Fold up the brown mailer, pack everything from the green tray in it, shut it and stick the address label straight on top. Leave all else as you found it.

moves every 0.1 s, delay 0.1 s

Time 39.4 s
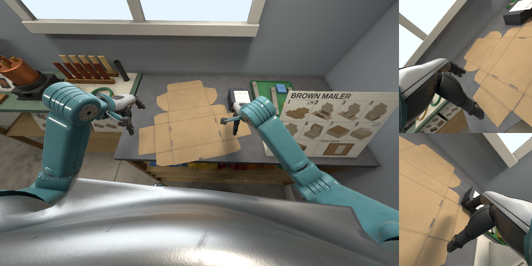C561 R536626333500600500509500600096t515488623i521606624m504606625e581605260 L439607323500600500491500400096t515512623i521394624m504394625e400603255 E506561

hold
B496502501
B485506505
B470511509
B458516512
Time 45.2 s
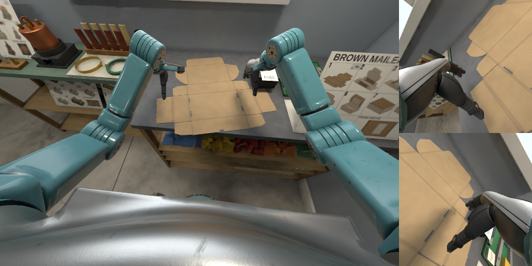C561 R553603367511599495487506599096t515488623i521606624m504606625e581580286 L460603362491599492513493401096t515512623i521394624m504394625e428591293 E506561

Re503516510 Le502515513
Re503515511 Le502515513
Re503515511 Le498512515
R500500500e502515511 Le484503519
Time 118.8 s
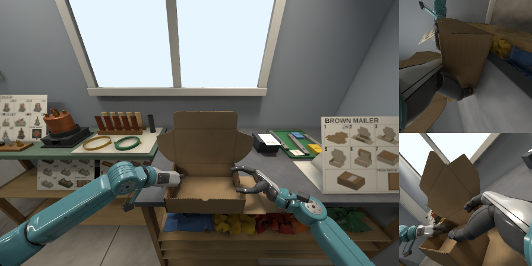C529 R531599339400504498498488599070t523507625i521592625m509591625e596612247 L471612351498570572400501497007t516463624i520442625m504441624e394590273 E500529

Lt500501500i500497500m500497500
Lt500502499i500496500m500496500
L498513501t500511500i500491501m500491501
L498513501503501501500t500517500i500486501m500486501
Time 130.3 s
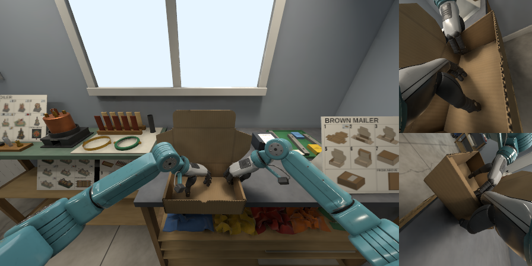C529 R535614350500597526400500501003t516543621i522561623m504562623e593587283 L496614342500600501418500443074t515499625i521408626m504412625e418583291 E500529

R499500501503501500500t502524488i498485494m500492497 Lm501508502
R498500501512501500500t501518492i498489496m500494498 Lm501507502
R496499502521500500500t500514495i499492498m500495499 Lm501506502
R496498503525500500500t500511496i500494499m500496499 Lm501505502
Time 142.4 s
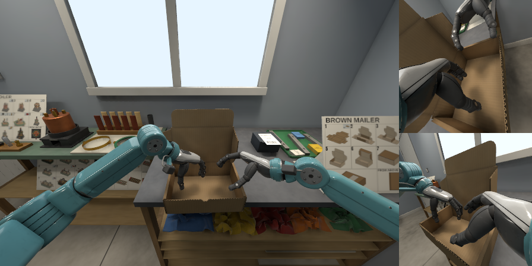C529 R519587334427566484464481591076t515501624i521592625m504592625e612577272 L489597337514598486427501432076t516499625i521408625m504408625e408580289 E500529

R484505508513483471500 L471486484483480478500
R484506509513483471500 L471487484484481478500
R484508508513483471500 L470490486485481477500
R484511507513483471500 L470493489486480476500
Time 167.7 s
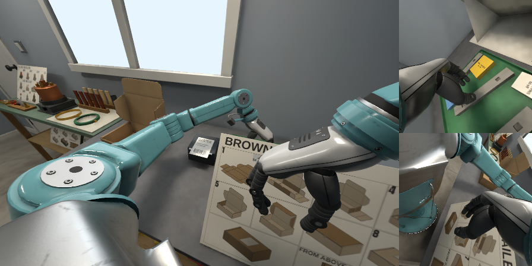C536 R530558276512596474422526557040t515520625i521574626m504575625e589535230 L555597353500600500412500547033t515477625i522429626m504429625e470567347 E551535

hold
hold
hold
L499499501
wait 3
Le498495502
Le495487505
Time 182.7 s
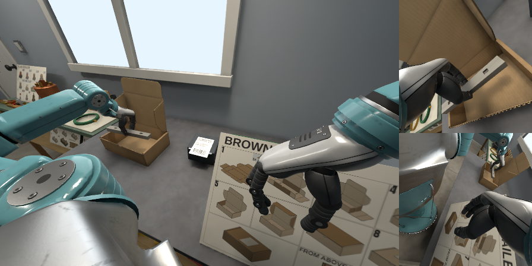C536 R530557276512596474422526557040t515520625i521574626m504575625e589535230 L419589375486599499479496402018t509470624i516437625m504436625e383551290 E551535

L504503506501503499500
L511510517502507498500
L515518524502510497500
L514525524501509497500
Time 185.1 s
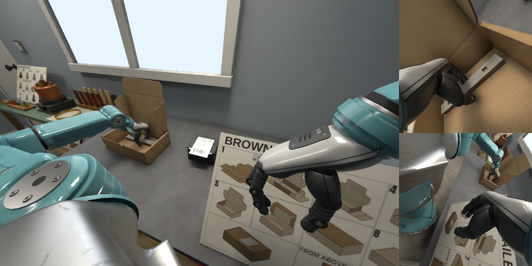C536 R530557276512596474422526557040t515520625i521574626m504575625e589535230 L426612386490599504466500406037t514479624i519428625m504425625e386556299 E551535

L500466500i503501500m501500500
L501454499500501500500i501501500m500501500e499494499
L501451497500503500500m499504500e500495501
L503459488499512499500i499501500m499504500e498497495
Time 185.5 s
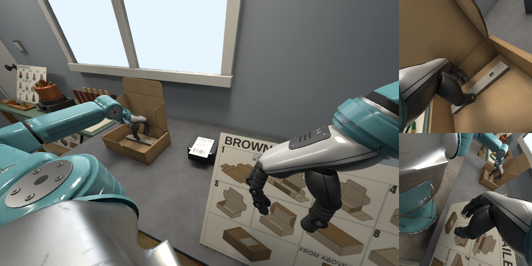C536 R530557276512596474422526557040t515520625i521574626m504575625e589535230 L426597385491599504465500406036t515478624i522428625m505425625e385553298 E551535

L506472478497522498500e497498491
L510482469497530497500e497504488
L513487464497535497500e498509489
L518489462496538496500e500510496
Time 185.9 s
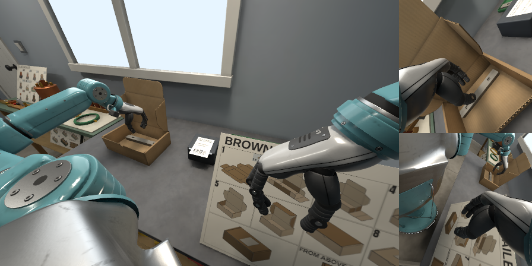C536 R530557276512596474422526557040t515520625i521574626m504575625e589535230 L429586375494600503436499423034t515478624i521429625m504428625e384555294 E551535

L526491463496537496500e502507504
L538496470497532497500e504505512
L547500478498526499500
L554504485498520500500
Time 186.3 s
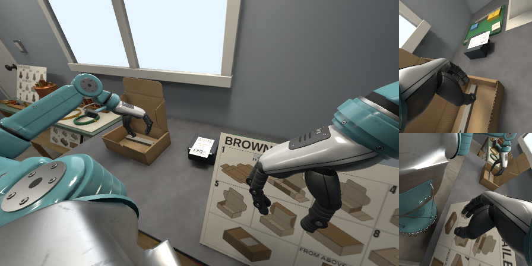C536 R530557276512596474422526557040t515520625i521574626m504575625e589535230 L442583361500600501407500463034t515478624i521429625m504428625e386556298 E551535

L556505489499516499500
L557506490499514499500
L557506491500514499500
L558506491500514500500
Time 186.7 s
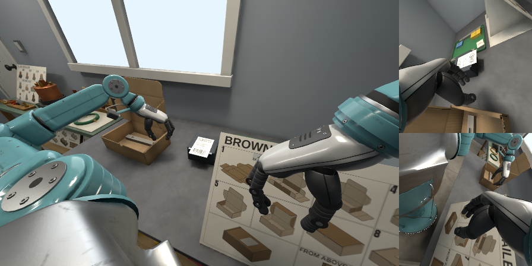C536 R530557276512596474422526557040t515520625i521574626m504575625e589534230 L466584356500600500401500486034t515478624i521429625m504428625e391553312 E551535

L557506491500514500500
L557505491500513499500
L557505492500513499500
L557505492500514499500
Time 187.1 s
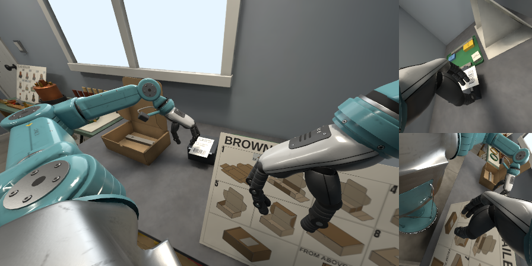C536 R530557276512596474422526557040t515520625i521574626m504575625e589534230 L490587353500600500400500506034t515478624i521429625m504428625e404548329 E551535

L557506492500514499500
L557506491500513499500
L557505490500512500500e552490529
L557503488501511500500
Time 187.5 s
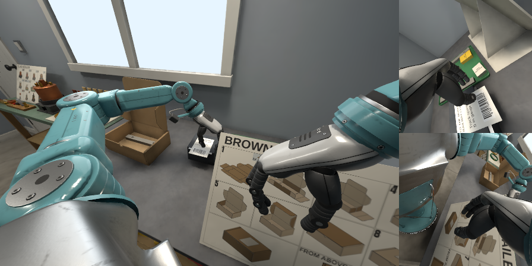C536 R530557276512596474422526557040t515520625i521574626m504575625e589534230 L514589349500600499403500526034t515478624i521429625m504428625e425545344 E551535

L556502486501509499500
L555502483500507499500
L554501481500504499500
L553499478500502499500e551494505
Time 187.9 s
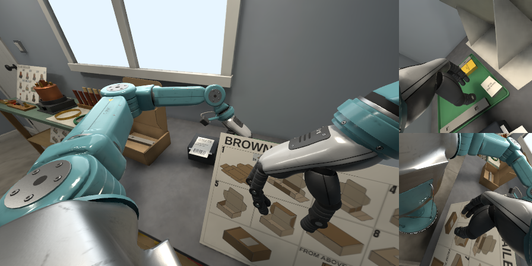C536 R530557276512596474422526557040t515520625i521574626m504575625e589535230 L538590343499600500407500537034t515478624i521429625m504428625e448543350 E551535

L552499477e550493501
L549499478e547495498
L542503480e541498496
L528511487e528502496
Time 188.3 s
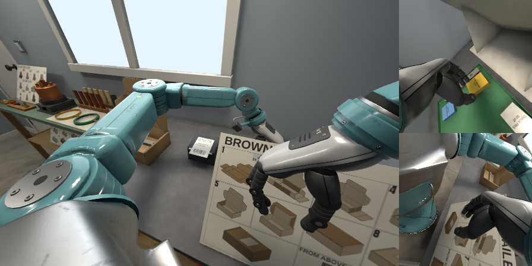C536 R530557276512596474422526557040t515520625i521574626m504575625e589535230 L559590334500600499408500539034t515478624i521429625m504428625e468541350 E551535

L514517493
L504514498
L501506500
hold
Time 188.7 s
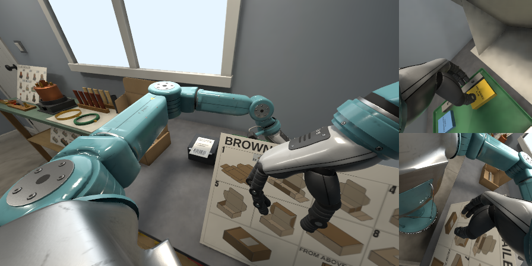C536 R530558276512596474422526557040t515520625i521574626m504575625e589535230 L565596331500600499408500538034t515478624i521429625m504428625e472543349 E551535

hold
hold
L499509500t500506500i500493500m500494500
L498517501t500512500i500487500m500488500
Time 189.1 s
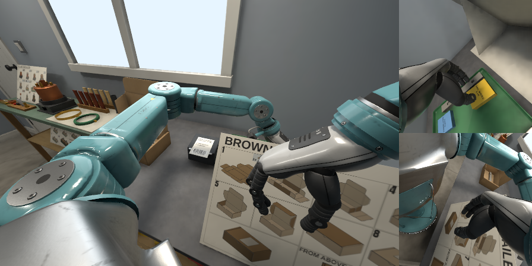C536 R530558276512596474422526557040t515520625i521574626m504575625e589535230 L565597331500600500408500538036t515479624i521428625m504427625e472543349 E551535

L498521501t500513500i500487500m500487500
L498520501500501500500
L499518500
L499514501m500499500
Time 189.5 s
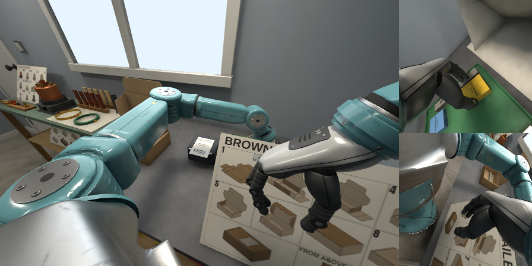C536 R530558276512596474422526557040t515520625i521574626m504575625e589535230 L564605331500600499408500539061t515491624i521415625m504415625e472547349 E551535

L498508501
L495504502
L494501503
L494501503
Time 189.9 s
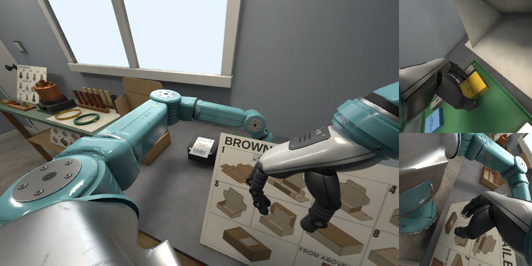C536 R530557276512596474422526557040t515520625i521574626m504575625e589535230 L562608332500600500408500539062t515492624i521415625m504415625e471549350 E551535

L498503501
L501505499
L502506499
L501506499
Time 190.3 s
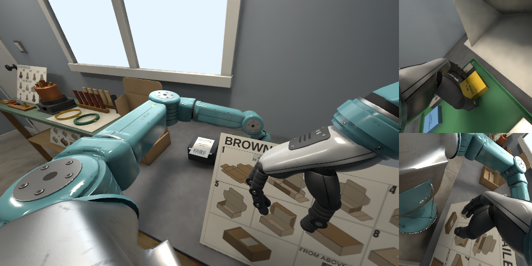C536 R530558276512596474422526557040t515520625i521574626m504575625e589535230 L562609332500600500408500539062t515492624i521415625m504415625e470550350 E551535

hold
L500501500
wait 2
Lt500494500i500506500m500505500
hold
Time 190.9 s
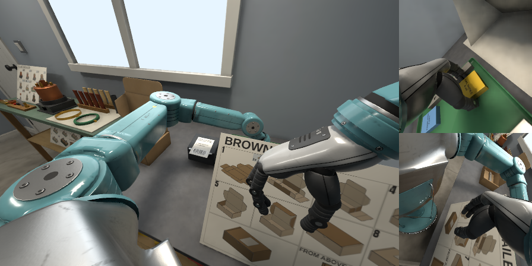C536 R530558276512596474422526557040t515520625i521574626m504575625e589535230 L562610332500600500408500539060t515491624i521416625m504415625e471550349 E551535

Lt500494500m500505500
Lt500496500i500505500m500505500
Lt500501500i500500501m500505500
Lt501494500i500504500m500501500
Lt501486499i500507499m500502499
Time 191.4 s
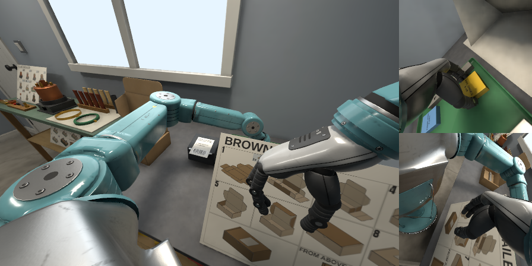C536 R530558276512596474422526557040t515520625i521574626m504575625e589535230 L562610332500600500408500539052t515488624i521420626m504421625e471550349 E551535

Lt501479497i500512498m500504499
Lt501481497
Lt501481497i499513498m500507499
hold
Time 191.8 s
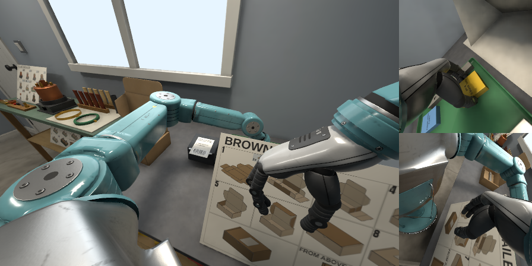C536 R530558276512596474422526557040t515520625i521574626m504575625e589535230 L562610332500600500408500539049t515485624i521421625m504420625e471550349 E551535

hold
L500483500i500513498e499489501
L500465500e497481501
L499456501e496479500
